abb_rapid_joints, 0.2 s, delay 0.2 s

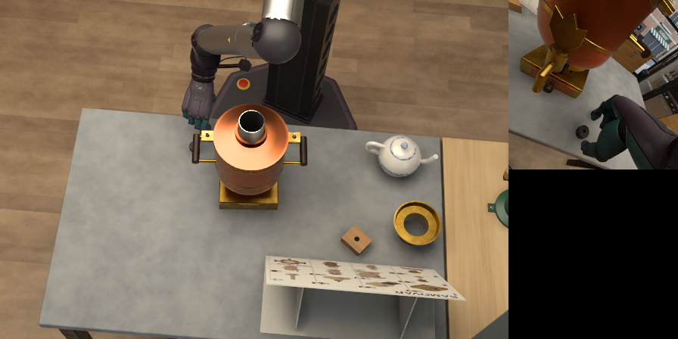R joints -17 105 -32 103 -19 -70 34, 398 -74 830, 0 0 -100, 97 26 0, 26, tips 15 18 125, 15 75 126, 6 44 75, -10 40 67, -21 39 60. Torso joints 975. Base. Camera 1236 417 2571, -40 -16 -90, -44 90 3
MoveAbsJ [-16.8,105.4,-31.7,102.6,-18.7,-70.1,33.9], vmax, fine, tool0;
g_MoveTo 26.2;
Set_thumb [15.1,18.2,124.6];
Set_index [15.4,75.1,125.5];
Set_middle [6.2,43.6,74.6];
Set_ring [-9.9,40.1,66.6];
Set_little [-21.0,38.8,59.6];
Set_torso [974.6];
Set_base [0.0,0.0,0.0];

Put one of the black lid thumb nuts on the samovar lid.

MoveAbsJ [-16.2,109.4,-30.6,97.4,-16.7,-68.4,33.3], vmax, fine, tool0;
g_MoveTo 26.5;
Set_thumb [15.3,18.2,124.7];
Set_index [15.3,75.2,125.5];
Set_middle [6.3,44.1,74.6];
Set_ring [-9.9,39.7,66.4];
Set_little [-21.5,38.8,59.7];
Set_base [-0.1,0.0,0.0];
